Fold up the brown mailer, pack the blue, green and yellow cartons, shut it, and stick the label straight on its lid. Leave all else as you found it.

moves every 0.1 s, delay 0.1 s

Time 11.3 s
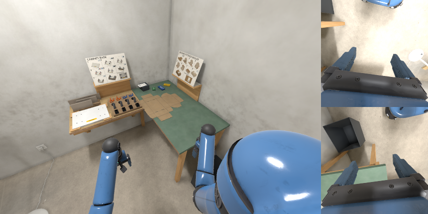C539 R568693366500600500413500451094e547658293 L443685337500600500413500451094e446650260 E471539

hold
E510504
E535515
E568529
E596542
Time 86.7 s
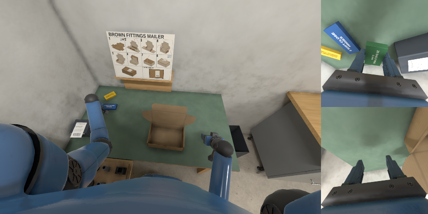C555 R576690327507582557401500513060e548654218 L383697378473594521439500421047e433648291 E508555

L549494478500521500500
L552498477499522500500
L553500477499522500500
L552501477500522499500
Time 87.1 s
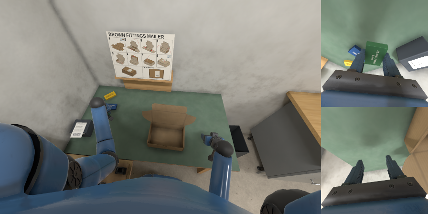C555 R576690327507582557401500513060e548654218 L405694368480594528417499445047e443654275 E508555

L552501477500522499500
L552501476500522500500
L553501477500522500500
L554501479499522499500
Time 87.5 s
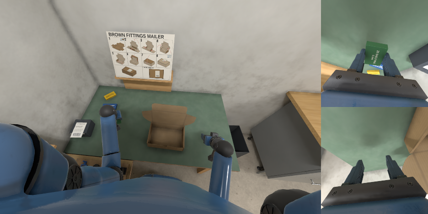C555 R576690327507582557401500513060e548654218 L428694358490594533403499474047e448657260 E508555

L555501482499522499500
L555502485500521499500
L555502487500516499500
L556503488500511500500
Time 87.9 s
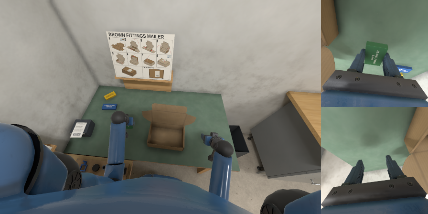C555 R576690327507582557401500513060e548654218 L452695350501594534400499505047e448657252 E508555

L556503488500506500500
L555502488
L554502489
L553503489
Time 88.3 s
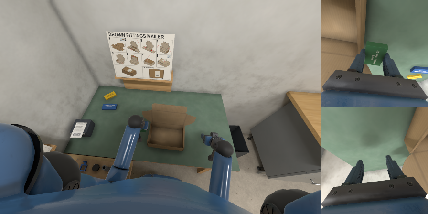C555 R576690327508582557401500513060e548654218 L476696345503594534401499513047e447657252 E508555

L548503490
L540502491
L523500495
hold
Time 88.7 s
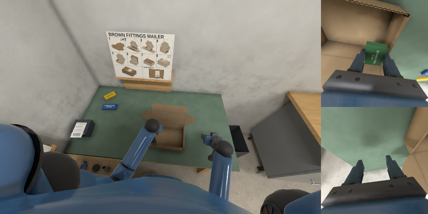C555 R576690327507582557401500513060e548654218 L495697341503594534401499513047e449657256 E508555

hold
hold
L500515500
L501529500500500499500
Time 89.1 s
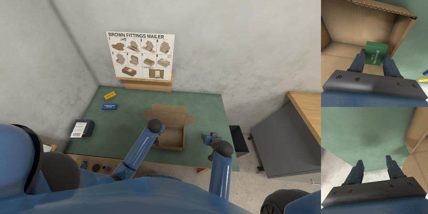C555 R576690327507582557401500513060e549654218 L496697342504594534401500513047e449657256 E508555

L500533499
L500531499
L500529500
L500526500
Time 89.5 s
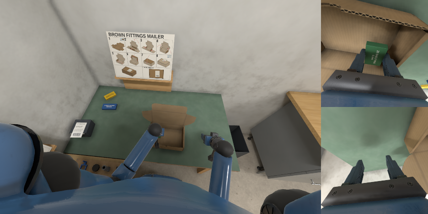C555 R576690327507582557401500513060e548654218 L496712341505594534401500513047e448657255 E508555

L500519500
L500511500500501500510
L500505500500501500506
L500502499500500500500
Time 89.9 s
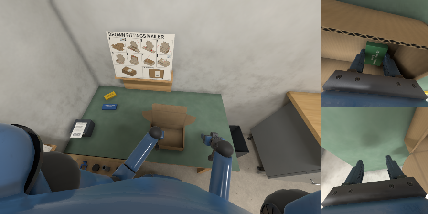C555 R576690327507582557401500513060e548654218 L496719342505594534401500513047e449657256 E508555

hold
hold
hold
hold
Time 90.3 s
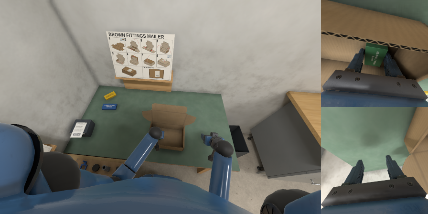C555 R576690327507582557401500513060e548654218 L496720341505594534401500513053e449657255 E508555

hold
R496497487 L500476501
R491495474 L499453501
R490494468 L497445501
R491495470 L492447502500501500500
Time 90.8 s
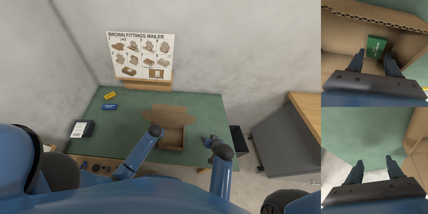C555 R574689319507582557401500513060e545650208 L495707341505594534401500513053e448657255 E508555

R494497482 L479455508498509502500
R498499495 L466466513497518504500
L457478517496522505500
L452487519496523505500
